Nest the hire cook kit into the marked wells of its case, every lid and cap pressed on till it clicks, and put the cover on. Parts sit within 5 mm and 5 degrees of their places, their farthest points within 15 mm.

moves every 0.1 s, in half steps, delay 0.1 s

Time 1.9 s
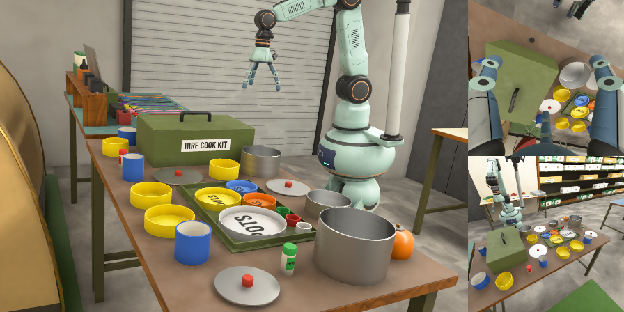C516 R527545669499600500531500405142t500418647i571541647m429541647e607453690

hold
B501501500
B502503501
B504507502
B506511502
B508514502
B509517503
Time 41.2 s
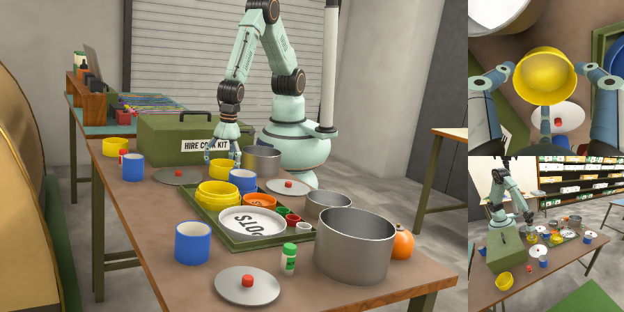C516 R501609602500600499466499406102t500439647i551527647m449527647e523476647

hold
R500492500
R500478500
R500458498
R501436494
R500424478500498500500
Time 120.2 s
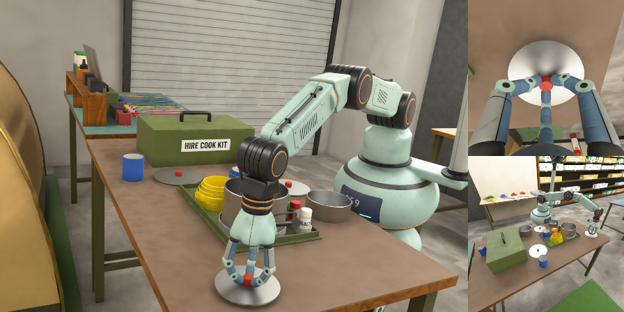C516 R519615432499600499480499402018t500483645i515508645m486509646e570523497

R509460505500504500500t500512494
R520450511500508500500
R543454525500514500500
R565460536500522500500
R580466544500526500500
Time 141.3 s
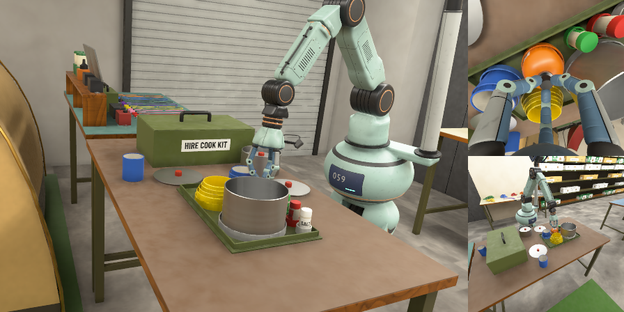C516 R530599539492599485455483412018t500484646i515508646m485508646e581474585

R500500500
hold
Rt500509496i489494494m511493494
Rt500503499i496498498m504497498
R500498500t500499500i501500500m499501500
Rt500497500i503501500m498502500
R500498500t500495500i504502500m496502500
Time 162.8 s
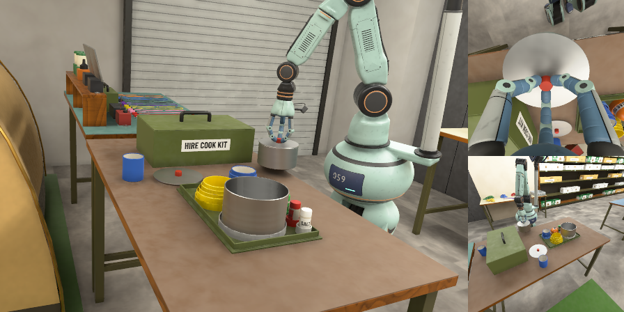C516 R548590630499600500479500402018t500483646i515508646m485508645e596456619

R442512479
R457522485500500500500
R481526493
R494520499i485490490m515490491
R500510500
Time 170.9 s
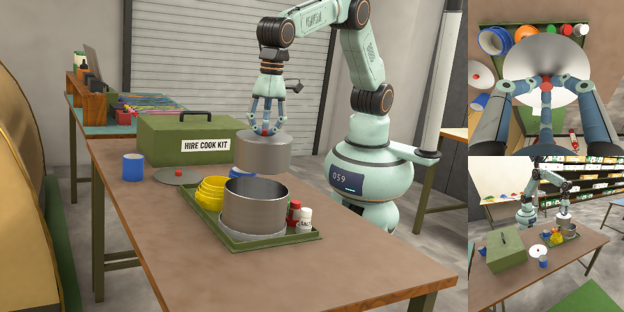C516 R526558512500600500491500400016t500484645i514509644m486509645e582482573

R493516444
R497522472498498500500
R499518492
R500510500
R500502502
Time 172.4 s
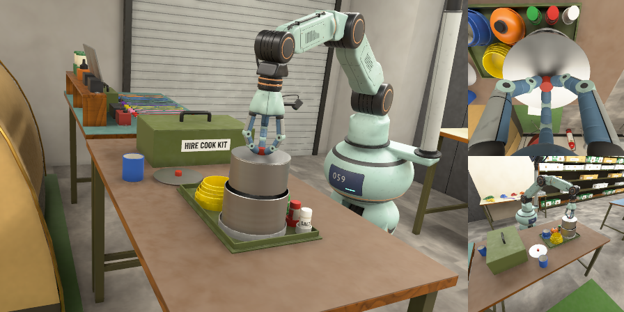C516 R524569501499600500492500400016t500484645i514509644m486509645e580491567

R500560500
R500562500
R500560500
R500560500
R500550500t500526484i467480473m533480473
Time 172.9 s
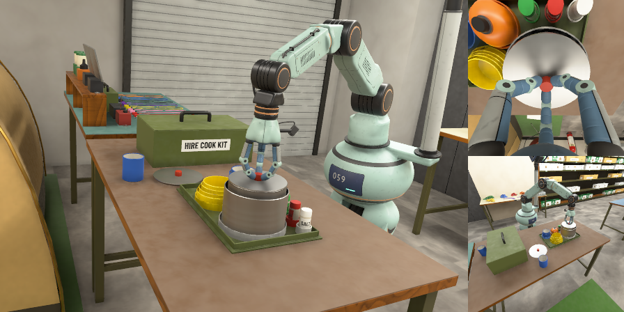C516 R524587501499600500492500400016t500484645i514509644m486509645e577496564

R500540500
R500524500
R500514500
R500504500
hold
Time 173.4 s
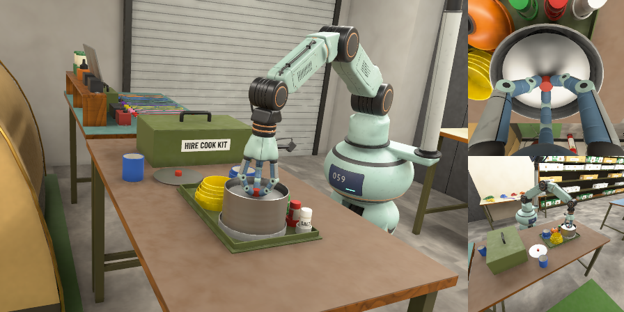C516 R524595501499600500492500400016t500484645i514508645m486508645e576500563

hold
R502498500t500514493i481489489m518489489
Rt500499500i499500500m501500500
Rt500498500i502501500m498501500
R500496502t500497500i503502500m497502500
R500488502t500490500i509505500m491505500
R498478502t500476500i521512500m479512500
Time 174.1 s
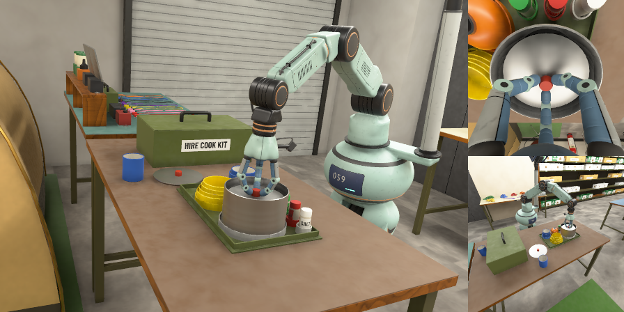C516 R524593501499600500492500400027t500478646i519510645m481511646e576499563

R485464505500498500500t500470501i527516501m473516501
R467456511500496500500
R446462519500492500500t500489500
R425472526500490500500m496502500
R418482530500488498500
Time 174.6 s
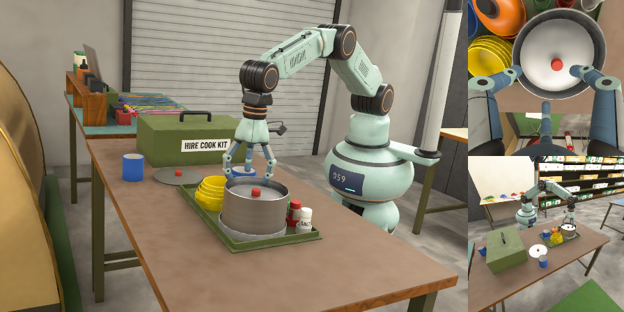C516 R513584505499600500498500400088t500448646i545526646m455526647e572501566

R418488530500488498500
R430492528500490500500
R445494521498492500500
R462494514498494500500
R475496508
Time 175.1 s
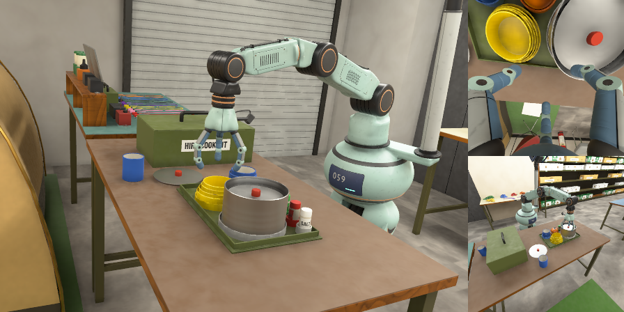C516 R495581512500600499507499400089t500448646i545526646m455526647e562514568

R488498504
hold
R500500500
hold
hold
B502497497
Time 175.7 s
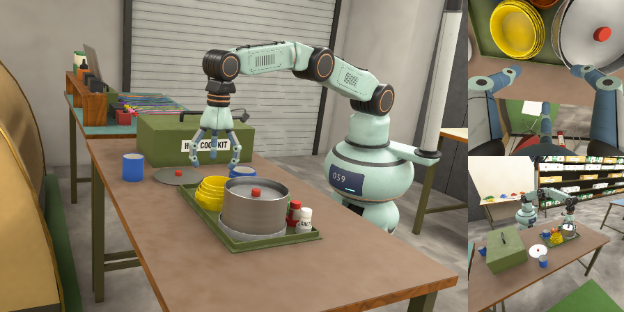C516 R494581512500600499507499400089t500448646i545526646m455526647e561516568

B505491492
B508485486
B511479480
B514474476
B516470473
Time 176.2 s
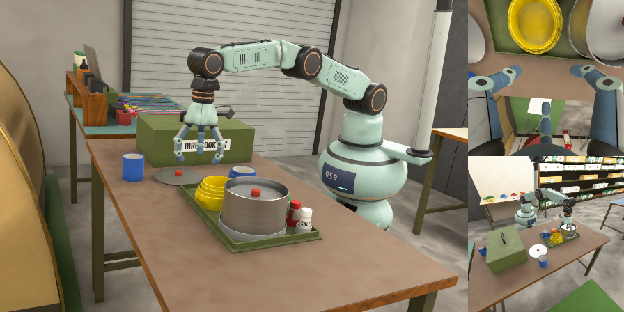C516 R478581524499600499501499400089t500448646i545526646m455526647e548515576

B517467470
B518466468
B518465468
B518466468
B517468470
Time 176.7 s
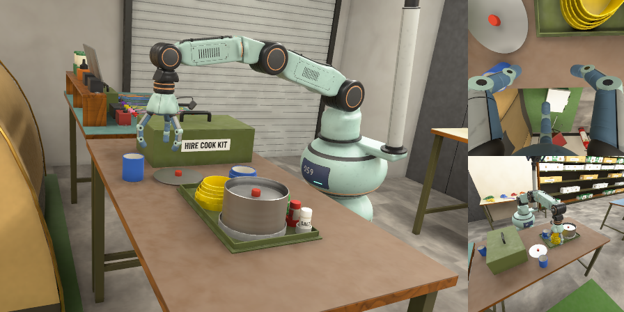C516 R447581550500600499489499401089t500448646i545526646m455526647e523515593

B515471473
B513474476
B511479480
B509484485
B505491491
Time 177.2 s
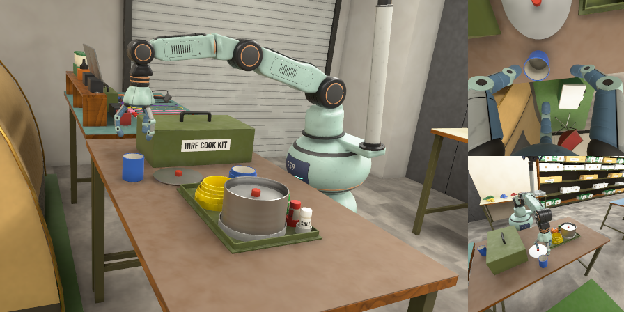C516 R428581571500600499480498402089t500448646i545526646m455526647e508516607

hold
hold
hold
hold
hold
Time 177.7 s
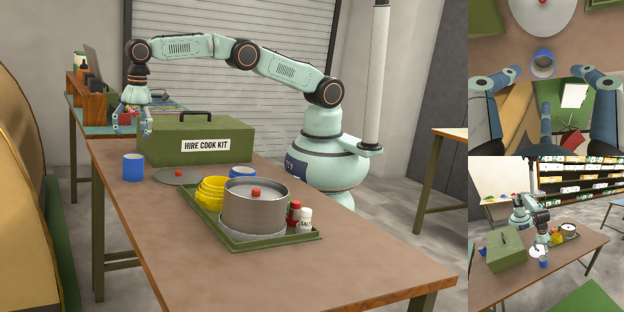C516 R427581572499600499480499402089t500448646i545526646m455526647e507515608

hold
hold
R495510505
R491526510
R493548507502502500500
R499564504
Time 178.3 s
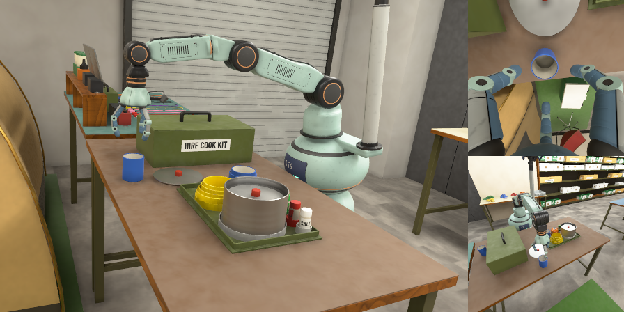C516 R426585573499600499480499402089t500448646i545526646m455526647e506519608

R500570500
R500562500
R500546500
R500526500
R500512500
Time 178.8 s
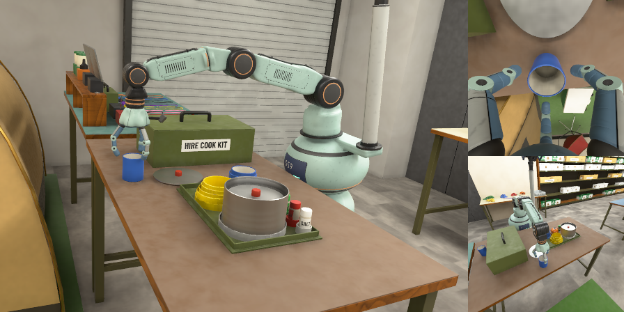C516 R426600574499600500479500402089t500448646i545526646m455526647e505523608

hold
hold
Rt500506500i495497500m505497500
Rt500512500i489494500m510494500
Rt500512500m510494500
Rt500511500i490494500m510494500
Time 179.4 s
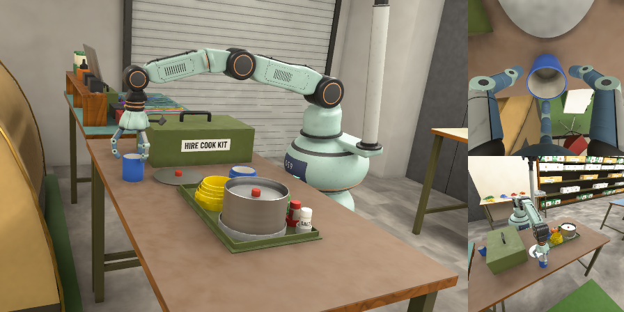C516 R426601574499600500479500402073t500456646i539522646m461522647e505524608

Rt500503499i496497499m505497499
Rt500506498i490494497m510494497
Rt500512497i483491495m517491495
hold
R500498500
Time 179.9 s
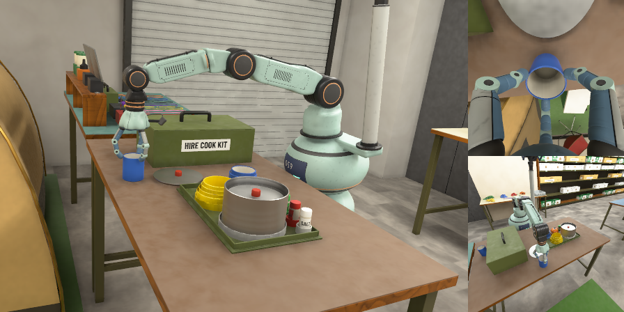C516 R426601574499600500479500402064t500460646i535520646m465520646e505524608

R500486500
R502472500
R512458500
R526450498
R554454493
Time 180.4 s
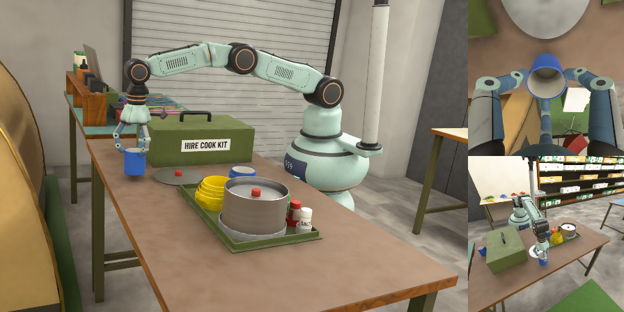C516 R429593573499600500479499402064t500461646i535520646m465520646e507514608

R582464491
R598470490
R602474491
R602478491500500498500
R602478489
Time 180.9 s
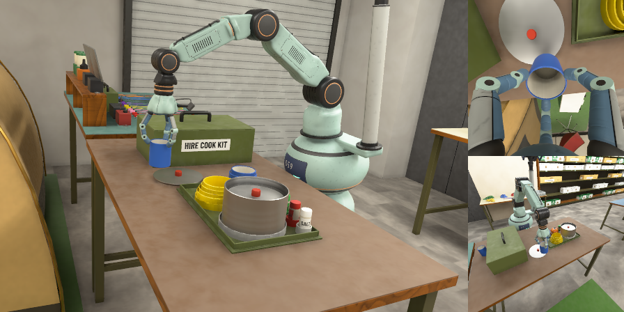C516 R454585571499600499479499402064t500461646i535520646m465520646e524486609

R600478490
R600478490
R600478490
R600478490
R602478489
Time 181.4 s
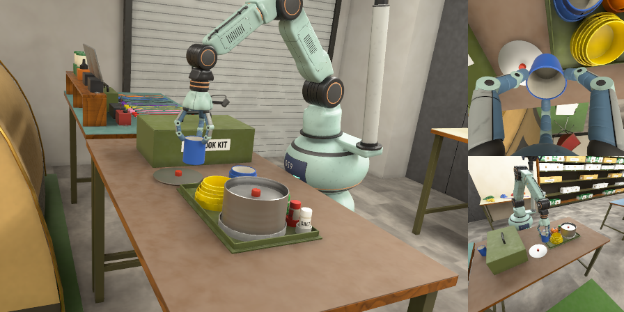C516 R482579567499600499479499402064t500461646i535520646m465520646e541470612

R602478489
R600478490
R598480490
R591484489
R578492491
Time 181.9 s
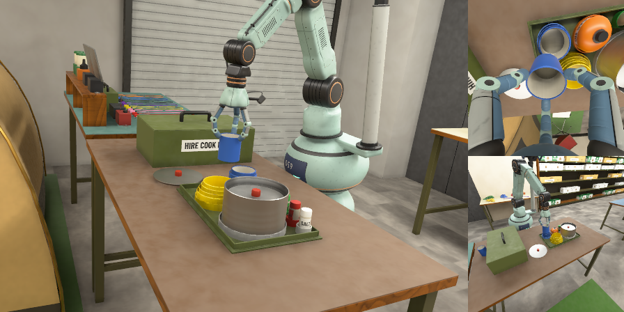C516 R509574564499600499479499402064t500461646i535520646m465520646e556460617

R556506495
R530518497
R510518496
R502512500i485491496m515490496
R500506500
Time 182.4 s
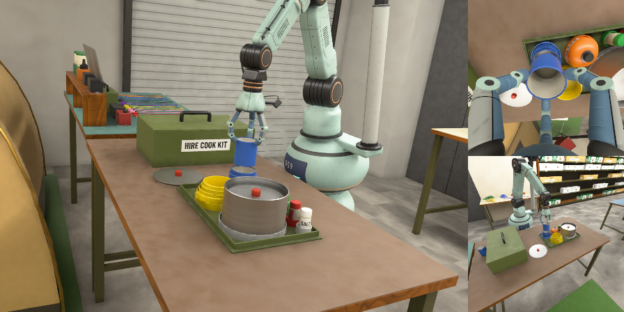C516 R517577563500600499479499402064t500461646i535520646m465520646e559459617

hold
hold
hold
R500510500
R500522500502498502500
R500536500
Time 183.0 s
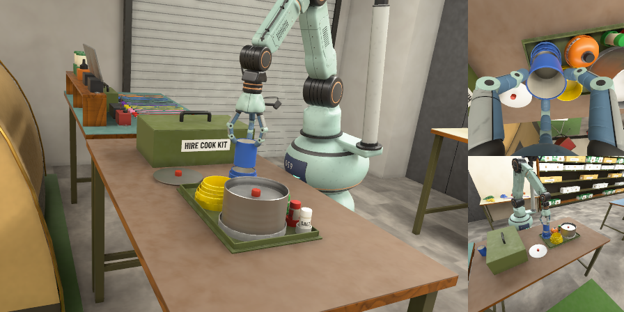C516 R517579564500600499479499402064t500460646i535520646m465520646e557460615

R500550500500500500500
R500558500
R500556500
R500548500
R500538500
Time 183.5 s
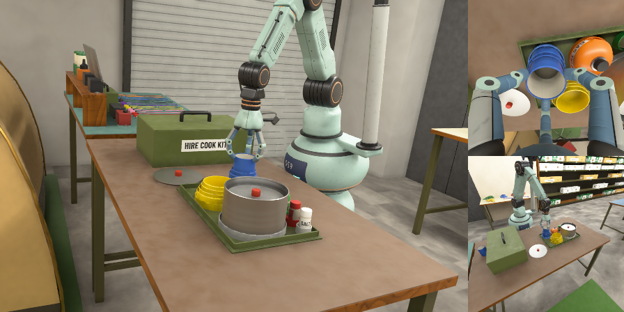C516 R517593563500600500479500402064t500460646i535520646m465520646e551465608

R500526502
R500514500
R500506500
hold
hold
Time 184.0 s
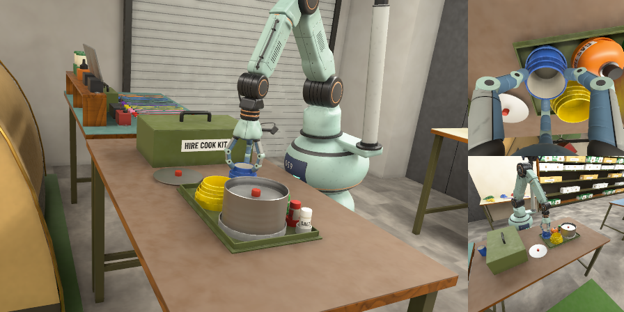C516 R517598563499600500479500402065t500460646i535520646m464520647e550467606

Rt500506499i492495499m508496499
R500498500t500501500i499500500m501500500
Rt500498500i502501500m498501500
R500496500t500496500i503502500m497502500
R500486500t500491500i507504500m493504500
R498470502
R496448513m496503500
R494432527500498500500m499501500
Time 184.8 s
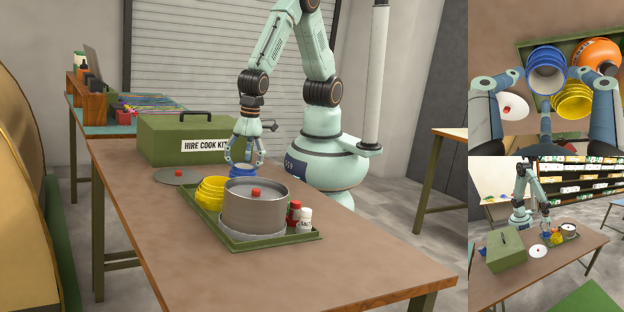C516 R517593564499600500479500402082t500451646i542524646m457524647e553464610

R490428550500494500500
R486436573500492500500
R482450586500492500500
R481462594502492500500
R482472598502490500500
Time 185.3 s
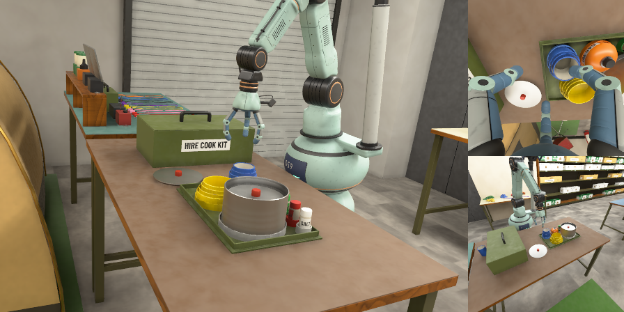C516 R513576582499600499485499401083t500450646i543525646m457525647e562455627

R480480603502490500500
R478486603502490500500
R476488603502490500500
R476490601502490500500
R474492602502490500500
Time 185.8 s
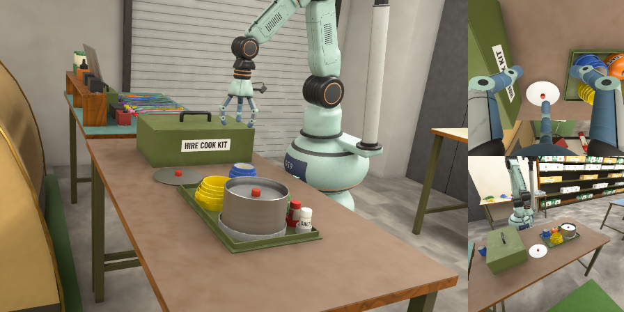C516 R508571610499600499495499400083t500450646i543525646m457525647e569452636

R472492600502490500500
R468492601502490500500
R464492601502490500500
R460492602502490500500
R457492598502490502500
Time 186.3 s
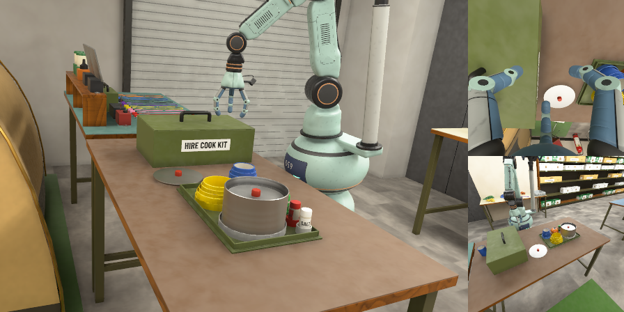C516 R500569638500600499505499400083t500450646i543525646m457525647e567452639

R453492597502490502500
R451492597502490500500
R449494596502490500500
R447494594502490500500
R446494592502490502500
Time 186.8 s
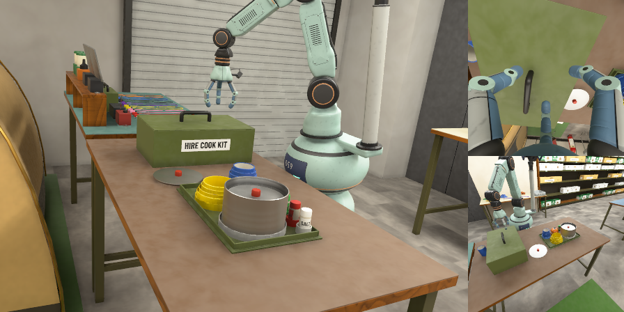C516 R487566664500600499514499401083t500450646i543525646m457525647e555456645

R444494590502490502500
R442496589500490500500
R442504589500490500500
R443512586502490502500
R445526584502492502500
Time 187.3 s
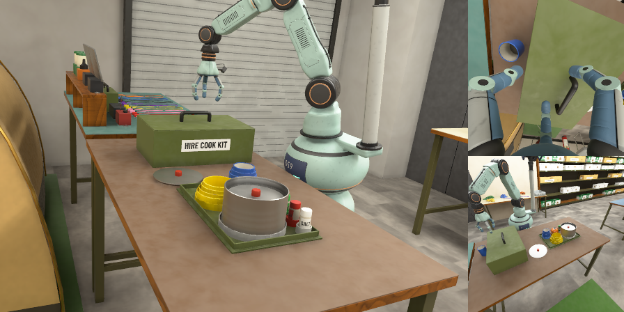C516 R472565689500600499524499403084t500450646i543525646m457525647e539464657

R448542579502492502500
R456562566502492502500
R466578552500494502500
R479582532
R490574514
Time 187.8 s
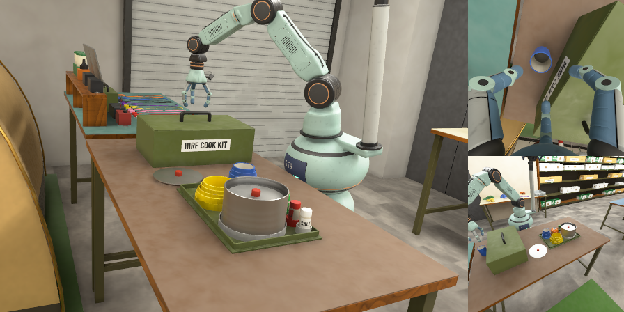C516 R460581708500600499531499405084t500450646i543525646m457525647e525479670

R496554503
R500536498502498500500
R500518498
hold
hold
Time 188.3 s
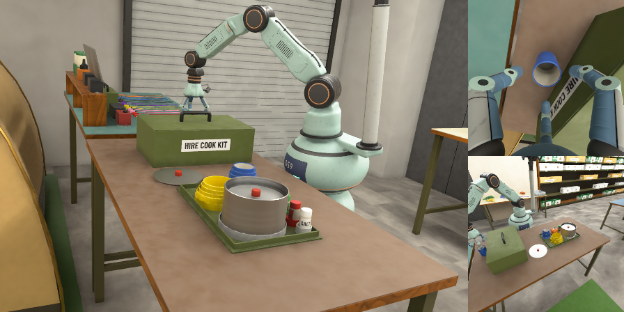C516 R459592709500600500531500405084t500450646i543525646m457525647e522483671

hold
R504516499500502502500t500503500i497498500m503498500
R506534499t500507499i491495499m509495499
R504538499t500503500i496498500m504498500
R500530500t500499500i501501500m499501500
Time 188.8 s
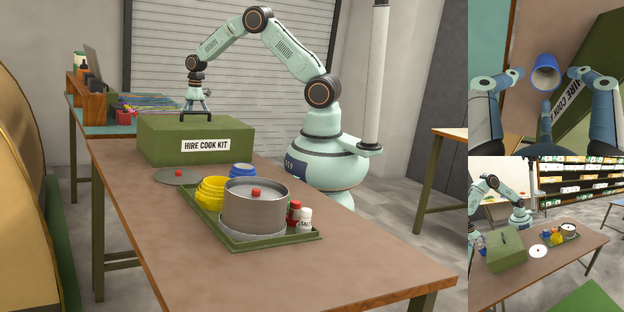C516 R460597708499600500531500405072t500455646i537522646m463521646e520485672

R500518500i504502501
Rm497502500
hold
hold
Rt500506500i495497500m505497500
Rt500512500i489494500m510494500
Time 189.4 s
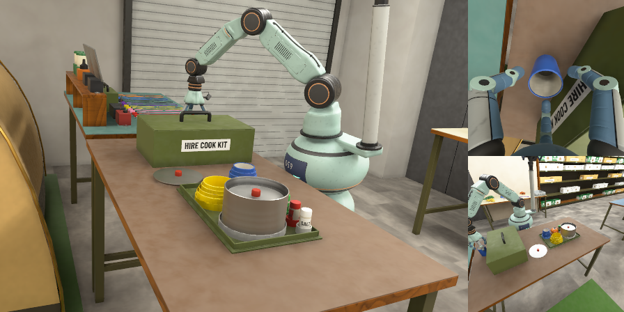C516 R460599708499600500531500405077t500454646i540523647m460523647e520486672

Rt500512500m510494500
Rt500511500i490494500m510494500
Rt500503500i495497499m505497499
Rt500507498i490494497m510494497
Rt500512496i484491494m516490494
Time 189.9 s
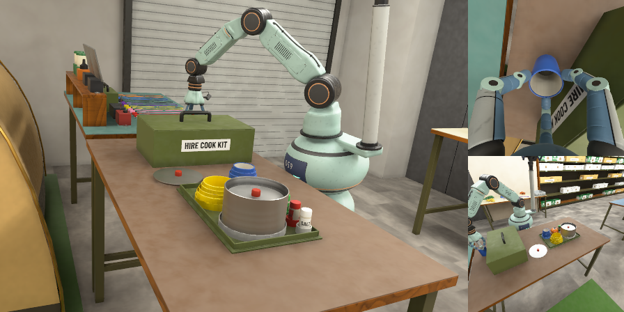C516 R460599708499600500531500405056t500464647i531518647m469518647e520486672

Rt500513496i484491494m516490494
R500498500
R500486500
R500468500
R500444500
